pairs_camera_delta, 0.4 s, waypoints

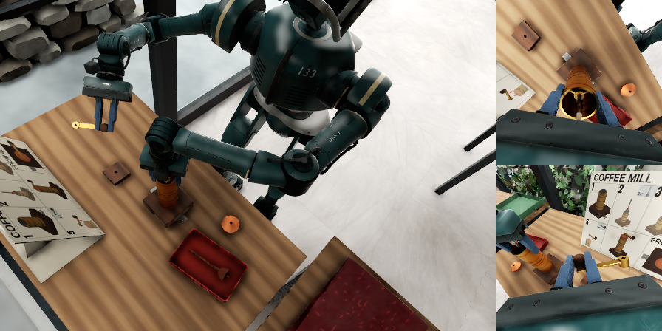R -375 -102 866, -12 99 5, -98 -12 -14, 20. L -220 36 892, -17 49 85, 98 20 8, 54. Base. Camera 1754, 17 -50 -85

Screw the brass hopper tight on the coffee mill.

R: position x=+0 y=+0 z=+0 grip=-20 | L: position x=+1 y=+0 z=+0 rotation rx=-8.8 ry=+23.7 rz=+41.3 grip=-10
